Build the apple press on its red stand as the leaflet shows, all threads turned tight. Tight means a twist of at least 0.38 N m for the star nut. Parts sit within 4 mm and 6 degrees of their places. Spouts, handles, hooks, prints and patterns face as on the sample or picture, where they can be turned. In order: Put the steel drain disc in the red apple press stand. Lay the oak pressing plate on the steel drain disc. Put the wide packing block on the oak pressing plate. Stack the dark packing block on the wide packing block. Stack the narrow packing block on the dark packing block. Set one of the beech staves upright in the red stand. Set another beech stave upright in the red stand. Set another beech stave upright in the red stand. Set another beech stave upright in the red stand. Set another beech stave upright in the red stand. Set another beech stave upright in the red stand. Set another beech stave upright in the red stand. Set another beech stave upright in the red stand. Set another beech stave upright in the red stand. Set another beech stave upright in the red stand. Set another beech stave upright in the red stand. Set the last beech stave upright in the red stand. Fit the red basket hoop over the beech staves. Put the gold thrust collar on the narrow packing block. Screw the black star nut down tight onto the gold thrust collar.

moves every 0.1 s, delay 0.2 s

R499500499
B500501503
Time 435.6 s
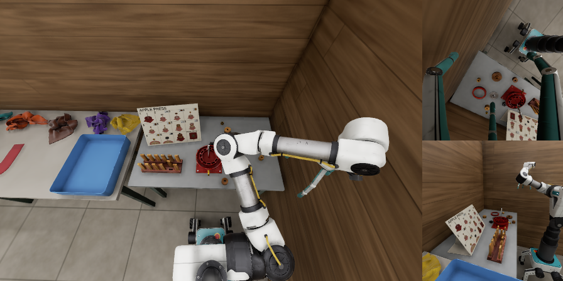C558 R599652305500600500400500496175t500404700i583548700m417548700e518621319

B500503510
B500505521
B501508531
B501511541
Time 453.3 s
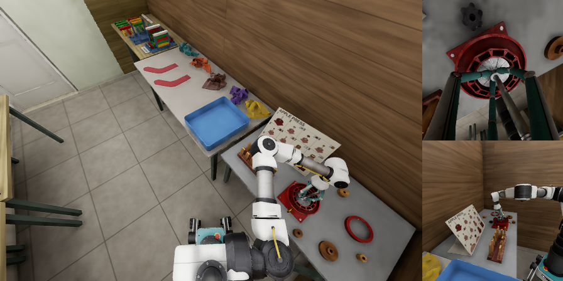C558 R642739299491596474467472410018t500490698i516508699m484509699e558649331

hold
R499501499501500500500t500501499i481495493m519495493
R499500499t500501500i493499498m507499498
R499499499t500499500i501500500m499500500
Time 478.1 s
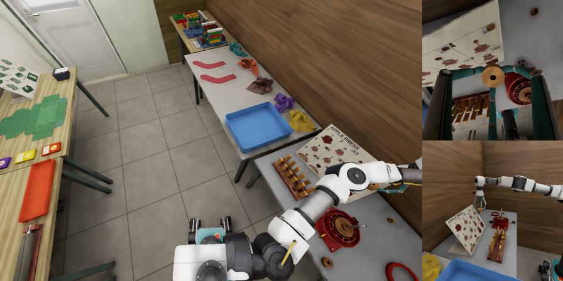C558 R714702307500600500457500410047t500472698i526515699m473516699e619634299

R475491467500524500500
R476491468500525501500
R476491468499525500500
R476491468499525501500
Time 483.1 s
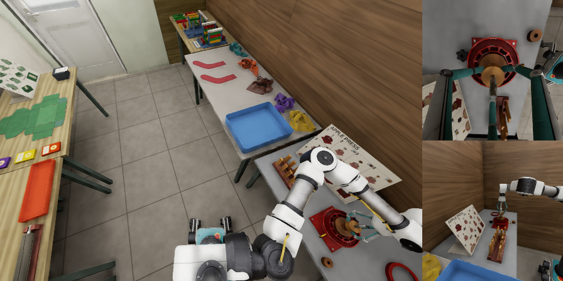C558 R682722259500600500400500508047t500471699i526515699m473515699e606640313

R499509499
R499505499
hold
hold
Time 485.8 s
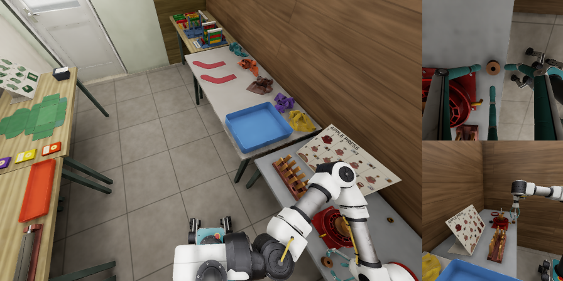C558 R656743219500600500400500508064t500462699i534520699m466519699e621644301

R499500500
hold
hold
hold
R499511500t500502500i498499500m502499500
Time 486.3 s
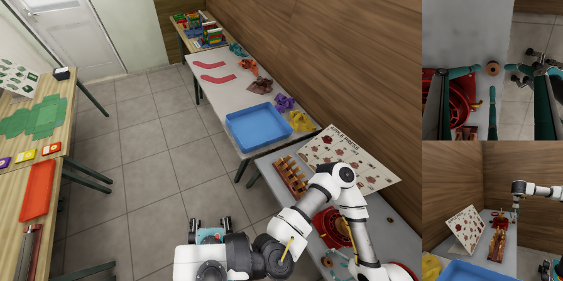C558 R656743219501600500400501508064t500462699i534520699m466519699e621644301

R499521500t500503500i496497500m504498500
R499530500t500510498i488493498m512493498
R499531500t500502500i498499500m502499500
R499527499t500498501i503502501m498501501
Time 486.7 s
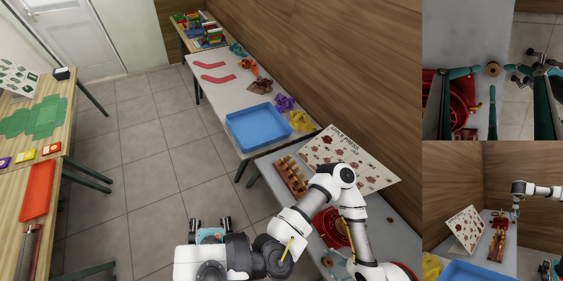C558 R656748220500600500400500508055t500466699i529517699m471517699e622645300

R499520499
R499512499
hold
hold
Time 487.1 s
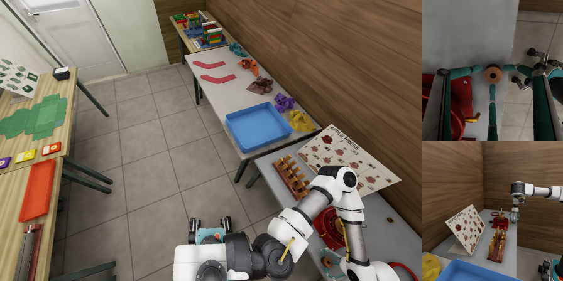C558 R656756220500600500400500508059t500464700i532518700m469518699e623646298

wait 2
Rt500505500i495497500m504498500
hold
R499500500t500505500m504497500
Rt500506500i495497500m504497500
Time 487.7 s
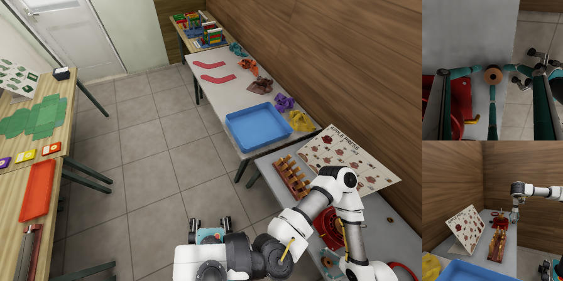C558 R656756220500600500400501508058t500465700i531518700m470517700e623646298

Rt500506500i495497500m504497500
Rt500506500i495497500m505498500
Rt500506500i495497500m505498500
Rt500504499i495497499m504498499
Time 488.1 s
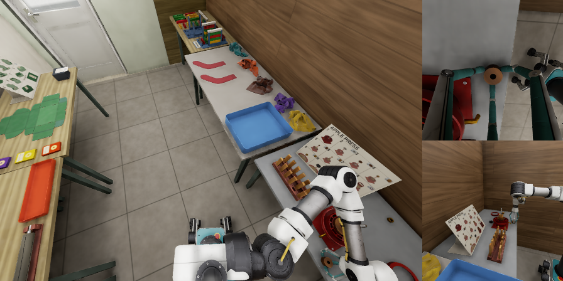C558 R656756220500600500400501508042t500473700i524514700m476514700e623646298

Rt500510497i486492495m513492496
Rt500517494i477487491m522486492
R499497499t500520494i474485490m525485491
R499489499t500519494
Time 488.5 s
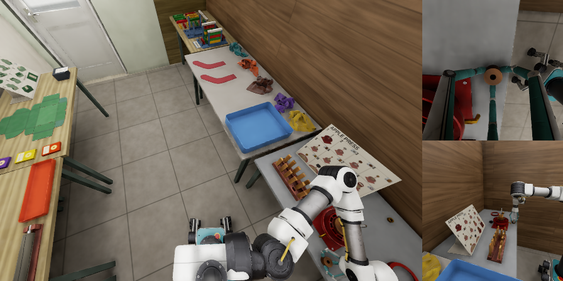C558 R656756220500600500400500508038t500476699i522513700m477513700e623646298

R499480499i476485491m525485491
R499472499
R498471499
R499475499
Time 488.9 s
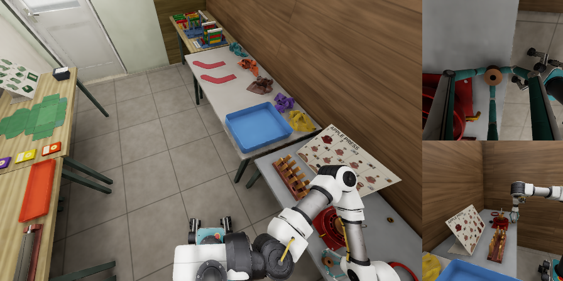C558 R656753220501600500400501508037t500477699i521513699m477513699e622646299

R499483499
hold
hold
hold
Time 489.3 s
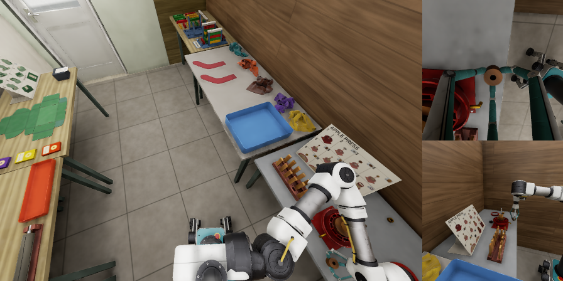C558 R656744220501600500400501508037t500477699i521513699m477513699e621644301

hold
R502491504500500501500
R506481510
R512466519
R516456525
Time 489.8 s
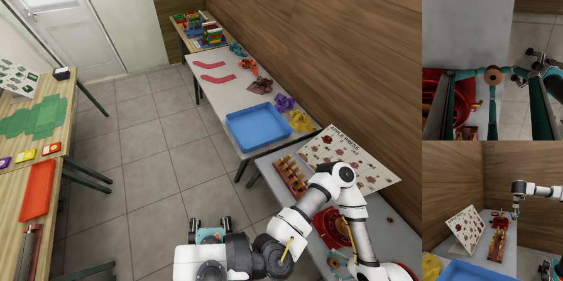C558 R656742221500600500400500508037t500477699i521513699m477513699e619643302

R519449529
R519447530t500517495
R519446530
R519446530e488490508
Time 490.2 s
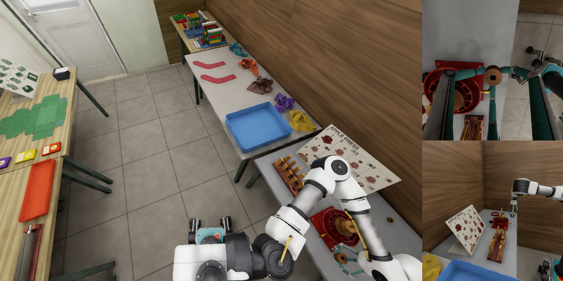C558 R661730228500600500400500508037t500477699i521513699m477513699e614640306

R520446531m526486491e490491507
R520447532
R521448533
R521451534501499500500
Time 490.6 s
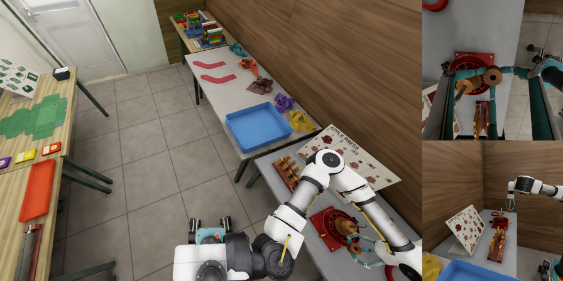C558 R669709240500600499400500508037t500477699i522513699m478513699e608636311

R522460536
R523471537
R519486531
R514498523
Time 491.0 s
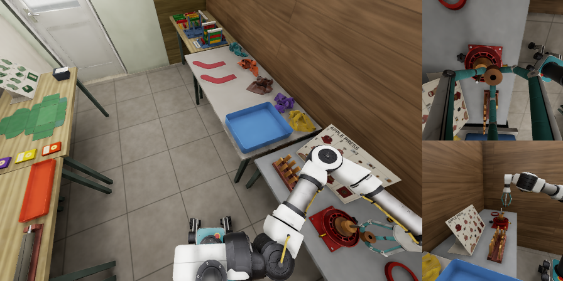C558 R675695250500600500400500507037t500477699i522513699m478513699e606632311

R507506512
R503509505
Ri475486491m525485490
hold
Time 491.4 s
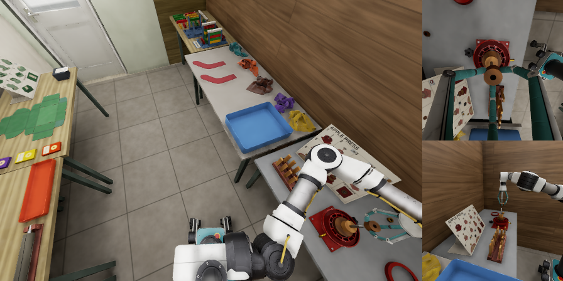C558 R681693260499600500400499507037t500477699i522513699m478513699e605632312

hold
hold
R498501499
R498503499
R498505499500500499500
